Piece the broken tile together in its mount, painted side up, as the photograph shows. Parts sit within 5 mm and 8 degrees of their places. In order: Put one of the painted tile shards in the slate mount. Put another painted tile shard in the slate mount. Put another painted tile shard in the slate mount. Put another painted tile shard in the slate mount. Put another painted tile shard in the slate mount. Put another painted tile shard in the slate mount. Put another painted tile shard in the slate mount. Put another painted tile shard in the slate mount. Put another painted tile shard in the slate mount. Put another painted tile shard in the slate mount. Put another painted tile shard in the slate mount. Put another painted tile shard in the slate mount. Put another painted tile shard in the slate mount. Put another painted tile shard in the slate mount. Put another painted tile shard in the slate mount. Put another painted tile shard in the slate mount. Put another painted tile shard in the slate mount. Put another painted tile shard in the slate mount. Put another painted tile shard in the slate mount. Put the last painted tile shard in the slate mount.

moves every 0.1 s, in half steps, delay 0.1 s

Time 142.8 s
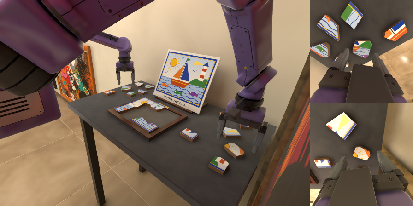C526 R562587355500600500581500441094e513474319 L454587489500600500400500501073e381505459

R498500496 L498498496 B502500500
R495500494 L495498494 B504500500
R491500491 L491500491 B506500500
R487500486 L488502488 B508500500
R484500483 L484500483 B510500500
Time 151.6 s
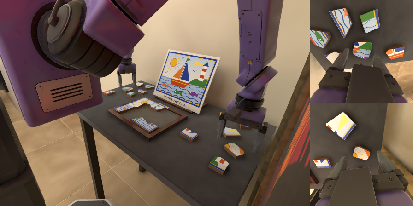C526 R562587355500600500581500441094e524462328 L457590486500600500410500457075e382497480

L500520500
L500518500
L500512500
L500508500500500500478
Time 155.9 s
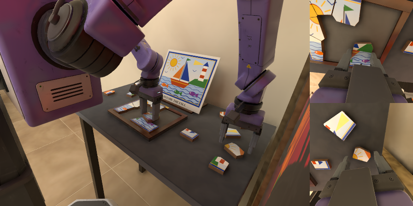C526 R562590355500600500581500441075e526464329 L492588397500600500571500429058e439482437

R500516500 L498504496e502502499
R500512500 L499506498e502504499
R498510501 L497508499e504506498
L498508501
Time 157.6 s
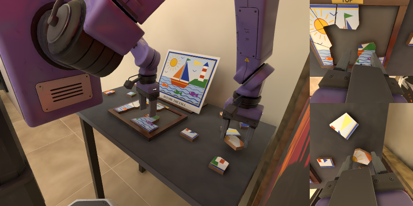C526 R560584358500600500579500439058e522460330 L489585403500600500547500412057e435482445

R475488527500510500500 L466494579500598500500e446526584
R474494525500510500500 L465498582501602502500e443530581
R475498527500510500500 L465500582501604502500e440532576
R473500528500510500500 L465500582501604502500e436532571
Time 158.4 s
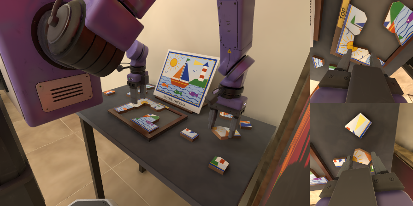C526 R551583366500600500572500430058e517456338 L477584430501600500438500422057e413492470

R472500526501510502500 L463500583501604502500e427530542
R475498527500512500500 L463500583501604502500e425532538
R475498527500512500500 L465500582500604500500e425532534
R473498528500510500500 L465500582500604500500e424532530
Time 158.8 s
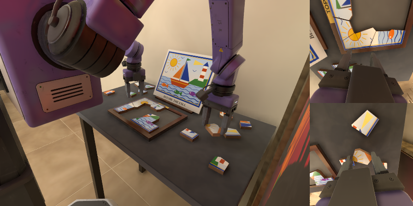C526 R547583371500600500567500426058e515456342 L471584443500600500405500469057e401497477

R473500528500510500500 L464500585502604499500e426530525
R475500527500510500500 L465500582502604499500e434532519
R478500523500510500500 L468502574503594501500e439524515
R480500520502508499500 L472506563501580502500e454526510
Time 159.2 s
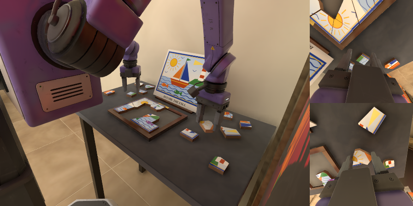C526 R543583375500600499563500422058e512455346 L466584457500600500404500526057e390502480

R485500516502506499500 L478510548501562502500
R490498511 L485512535500544500500
R494500505 L492512521500528500500
L497510512
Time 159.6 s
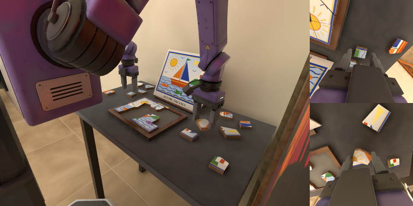C526 R541583377500600500561500420058e511454348 L463586463500600500416500554057e385505481

R498500501 L498506505500506500500
hold
hold
L499500498
hold
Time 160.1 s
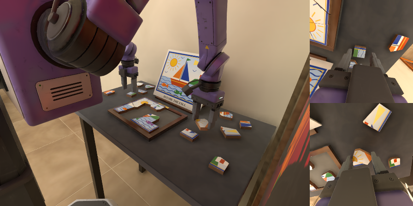C526 R540583377500600500561500420058e511454348 L462587464500600500417500556057e385506481

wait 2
Re506504489
Re517506470
Re529510452
Re537514441
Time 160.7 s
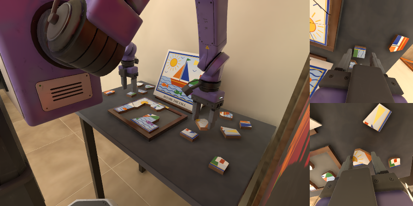C526 R540583377500600500561500420058e513455345 L462587464500600500417500556057e384506481

R500500500500502500500e543520434
Re545526429
Re545532425
R500498500500500500500e546540422
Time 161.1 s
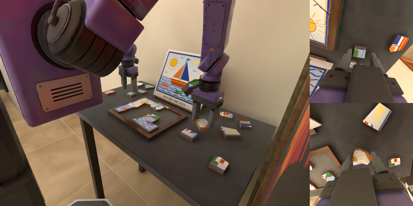C526 R540583377500600500560500420058e520459334 L463587464500600500417500556057e384506481

Re535534438
hold
hold
hold
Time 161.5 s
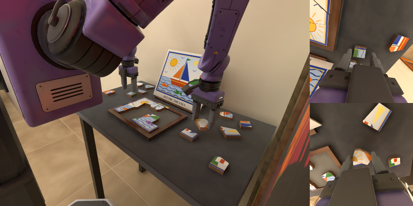C526 R540583377500600500560500420058e525463326 L463587464500600500417500556057e384506481

hold
R500500500
hold
R494500505500502500500
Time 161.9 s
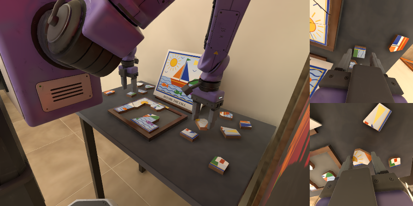C526 R540583377500600500560500420058e525463326 L463587464500600500417500556057e384506481

R485500516500506500500
R467500533500512500500
R448500550500520500500e483486558
R428500568500528500500e473482580
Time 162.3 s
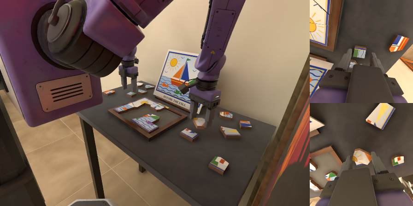C526 R536583382500600500555500417058e523462331 L463587464500600500417500556057e385506481

R410498583500534500500e461482597
R398498590500538500500e448482607
R391498594501540502500e439486607
R387500595501540502500e433490603
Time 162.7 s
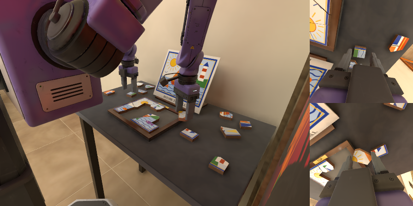C526 R521583395501600499538499407058e516459348 L463587464500600500417500556057e385506481

R387500594503542501500e428494597
R385500590503542501500e422498590
R382500589503542501500e419502583
R390502581501538502500e421508573
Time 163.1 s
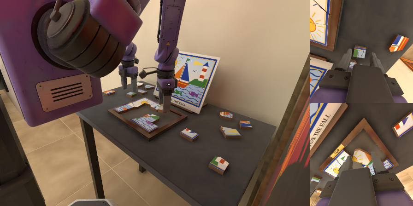C526 R502583410500600500515500401058e503458364 L463587464500600500417500556057e385506481

R403504571500534500500e430512563
R422508555500526500500
R442512542501520502500
R463514526501512502500
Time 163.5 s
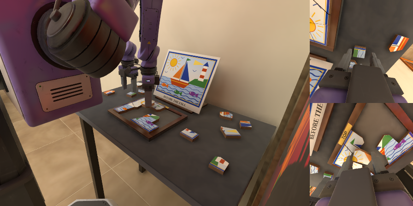C526 R488584420500600499498499400058e492460373 L462587464500600500417500556057e385506481

R479512516
R490508507502504499500
hold
hold
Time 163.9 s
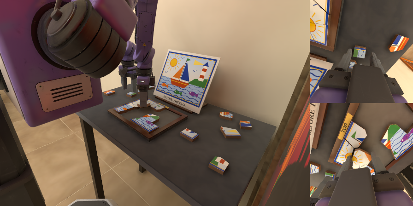C526 R485586422500600500494500400058e490461375 L463587464500600500417500556057e384506481

R500500500500500500500
hold
hold
hold
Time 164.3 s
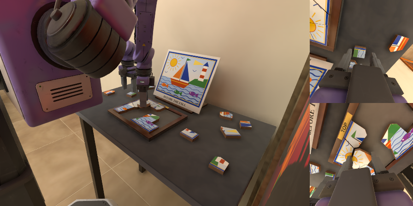C526 R485586423500600500494500400058e490461376 L463587464500600500417500556057e384506481

R501502502 L501504497500502500500
R503506501 L503508497500504500500
R503512501 L502512495500506500500
R502514499 L503516497500506500500
R501512502 L503518497
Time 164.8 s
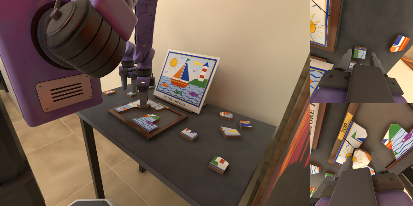C526 R486587423500600500494500400058e490463376 L463588463500600500418500558057e385507481

R499508503 L503520497500504500500
R500506504 L501518497
R499504503 L499516498
R499504503 L500512500
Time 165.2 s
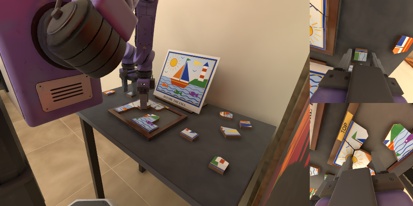C526 R486589423500600500494500400058e490464377 L463591463500600500419500559057e386508481

R500506500 L500510500
R500506500
R500504500500500500510 L500504500502500499479
R500502500500500500509
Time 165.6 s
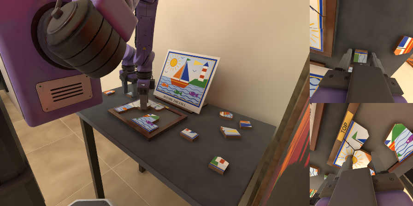C526 R486590423500600500494500400058e490464378 L463593463500600500419500559057e387508481

hold
hold
R500498500
R500492500 L500492500500500500493
R502486499 L501482497500498500504
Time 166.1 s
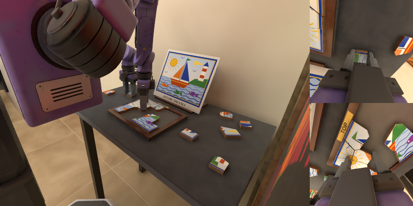C526 R486590423500600500494500400067e490464378 L463593463500600501419500559040e386508481

R513482494 L506470489500494500500
R532480488 L513462474500488500500
R560480477 L525456453500478500500
R586482463500500500492 L535456433498468501500e544472491
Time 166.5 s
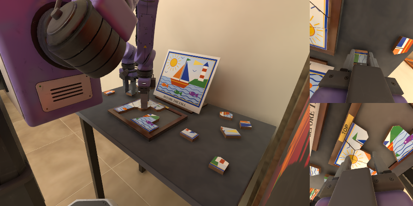C526 R488587423500600500494500400067e493462375 L464588461500600501417500556040e388505481

R612486447 L548466412500456500500e569476484
R630490432500502500500e581492432 L556476395498446501500e586476476
R640494421 L560488385500442500500e601474465
R644500415 L562494381499440498500e604478457
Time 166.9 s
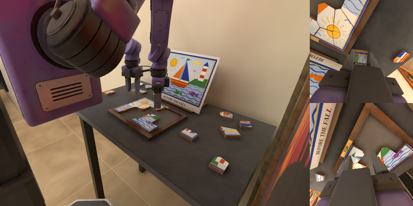C526 R506584414500600500494500400059e505460365 L472583447500600501406500534040e401500477

R645500412 L562498380499440498500e606478447
R645500412 L562498381499440498500e601484443
R645500418 L561500382499440498500e601482432
R649500426 L561500382500440500500e598486425
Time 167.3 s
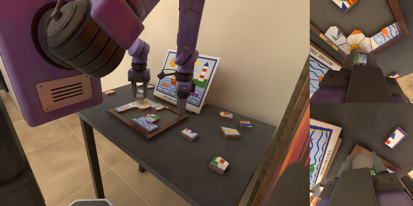C526 R530584400500600500494500400059e518462351 L482583428500600501400500500040e418497468

R652500437 L562500381500440500500e592490418
R657500448499502498500 L562500381499440498500
R661500466 L562500381499440498500
R664500483 L559500383499440498500e573496401
